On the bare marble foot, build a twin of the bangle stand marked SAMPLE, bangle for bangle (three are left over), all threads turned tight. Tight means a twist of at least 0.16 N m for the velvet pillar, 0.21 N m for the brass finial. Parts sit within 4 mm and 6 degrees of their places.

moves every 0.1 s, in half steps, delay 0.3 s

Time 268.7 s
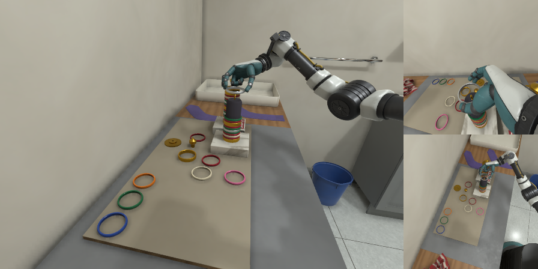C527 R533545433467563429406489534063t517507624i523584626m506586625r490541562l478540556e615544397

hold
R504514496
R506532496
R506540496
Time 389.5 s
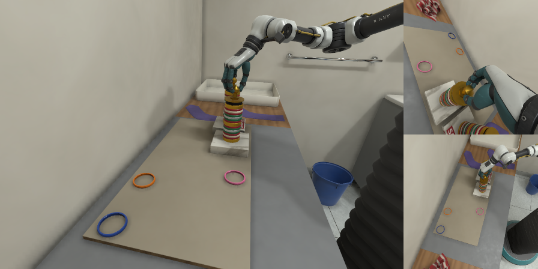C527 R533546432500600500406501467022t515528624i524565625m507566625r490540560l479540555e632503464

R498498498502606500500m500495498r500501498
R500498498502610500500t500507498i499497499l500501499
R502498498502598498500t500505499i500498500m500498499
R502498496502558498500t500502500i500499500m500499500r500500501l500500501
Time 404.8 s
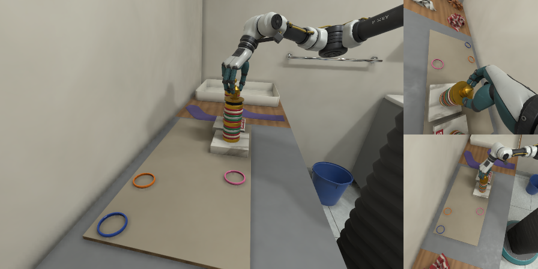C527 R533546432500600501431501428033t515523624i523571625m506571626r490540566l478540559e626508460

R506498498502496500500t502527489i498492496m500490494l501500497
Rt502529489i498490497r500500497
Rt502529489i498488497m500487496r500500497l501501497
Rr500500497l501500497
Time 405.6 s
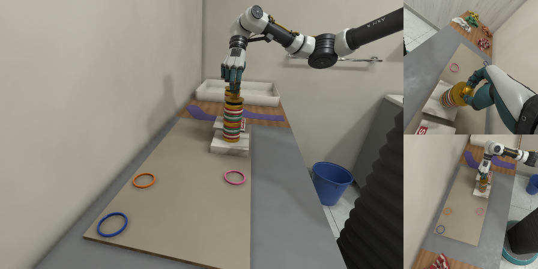C527 R533546432500600500470500405021t515528624i523565625m506565625r490540561l479540555e615515450

R502496498502564500500t502523492i499492497m501491496r500501498l500501498
R502496498500558500500t502520493i499493498m501492497
R502496498500544502500t502523492i499492497m500490496
R500496498500530502500t503526491i499490497m500488496r500501499l500501499
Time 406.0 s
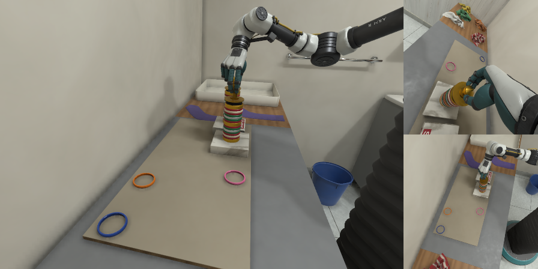C527 R533546432500600500449501414021t515529624i523565625m505565625r490540559l479540553e622511456

R500496496500522500500t503525491
R500496498500522500500t502520494i499493498m500491497r500501499
R500496496502522500500r499501499
R500496498502528500500
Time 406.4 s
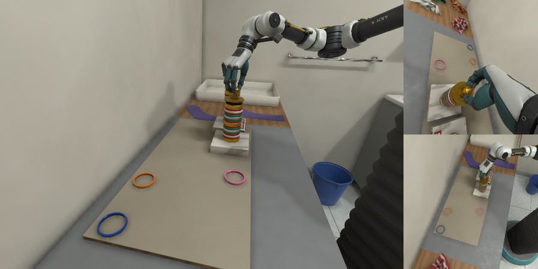C527 R533546432500600500428500431022t515529624i524565625m506566625r490541557l478541551e628506461

R500496498502542500500r499502499
R500496498500556500500
R500496498500562502500
R500496498500564502500
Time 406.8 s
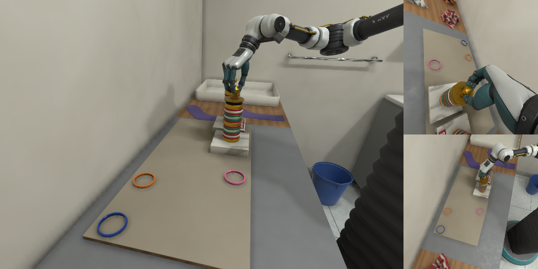C527 R533546432500600500419500441022t515528624i524565625m506566625r490542556l478541551e629505462

R500498498500564500500
R500498498500566500500
R500498498500564500500
R498498498502564500500t502523491i499491497m500489496
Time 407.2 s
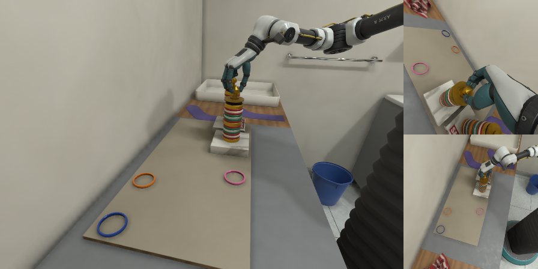C527 R533546432500600500403500474022t515529624i524565625m506566625r489543556l478542551e633505463

R498498498502564500500t503526490i498489497m500488496
R498498498502564498500t502523492i498491498m500490497
R500498500500564498500t502518494i499494498m499492497
R500498500500566498500t501515496i499495499m499494498
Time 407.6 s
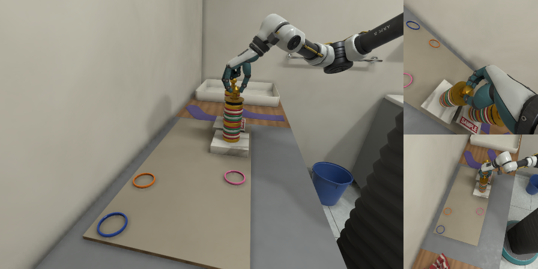C527 R533546432499600500401500516022t515529624i524565625m506566625r489543556l478542551e630523452

R500498500502566500500t501511497i499497499m500496499
R500498498502552500500t500507499i499498500m500498500
R502498498502526500500t500501500i500499500m500499500
R502498500502486498500t501499500i500502500m500501500
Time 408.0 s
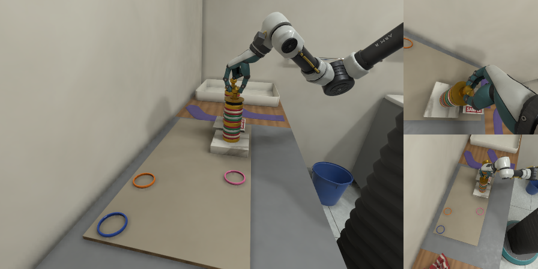C527 R533546432500600499419500559022t515528624i524565625m506566625r489543556l478542551e620539428

R502498502502440498500t502497500i500504500m500504500
R502498502500412498500t501494500i500507500m500506500r500499502l500499501
R504496498500420500500t500495499i500505500r500498504l500499504
R504496496498444500500t500496499r501496505l501498506
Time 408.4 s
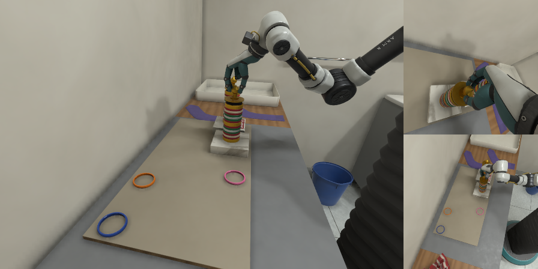C527 R532546432500600500426500567026t515526625i524566625m506567626r489543556l478542551e620539428

R502496492498458500500t500499500r500498506
R500496492498464500500r500500504l500500502
R500496494500464500500r500501503l500500502
R500496496498466502500t500501500r500500502
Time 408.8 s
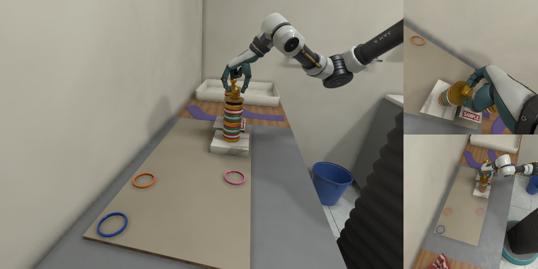C527 R533546432500600501405500530037t515521624i524572625m506572626r490541559l478540554e627530445

R500496498498464502500r500500502l501499503
R500496498498452500500r500500502l501500502
R500496498500434500500
R500496498500420500500
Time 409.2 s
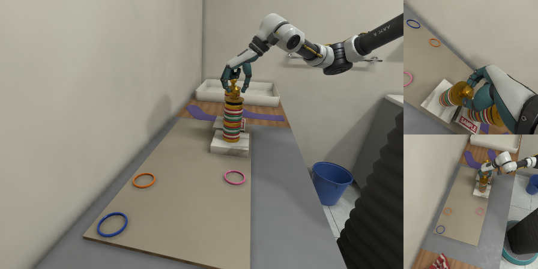C527 R533546432500600501400500507037t515521624i524572625m506573626r490541564l478539558e631520455

R500496498500416500500
R500496498500418500500
R500496498500418500500t500501500m500498499
R502498498500412500500t500512500i500489500m500488499
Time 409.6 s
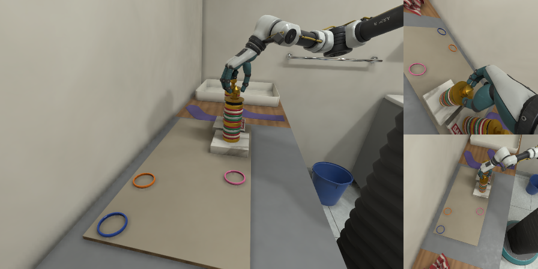C527 R533546432500600501405501469036t515521624i524572625m506573626r490541566l479539560e632505463

R502498496498402500500m500488500
R502496494498406500500t500505500i500495500m500496500
Rt500505498i499500499m500499498r500500499l500500499
R504498496500486498500t501518493i498495497m500495495r500500497l500500497
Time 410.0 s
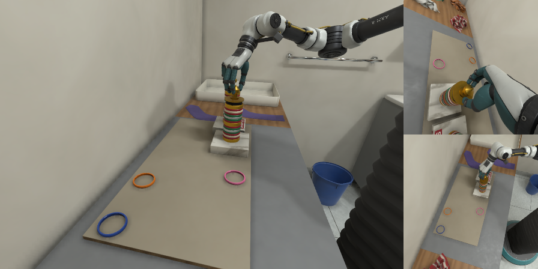C527 R533546432500600501440501420026t515526624i524568625m506567625r490541566l479539560e622511456

R504498500502528500500t502530488i498490496m500490495
R504496498502552500500t502528490r500500497
R502496498502564502500t503528489i499487496m500486495r500500497l501501498
R500496496500564500500t503526490l501501498
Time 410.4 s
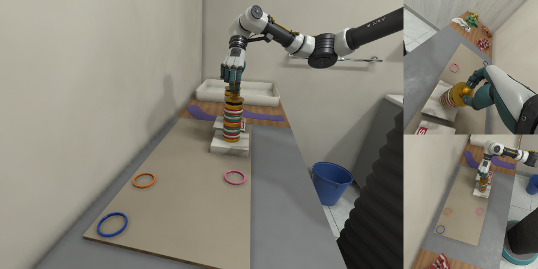C527 R533546432500600500469500405024t516527624i523566625m506566624r490541565l479539558e615514450

R500496498500564500500t504524492i499489497m499487496r500500497l501501498
R500496496500560500500t504519494i498493498m499490497l500500498
R500496498502546502500r500501497l500500498
R500496498500532502500t505520493i498492498l500500498
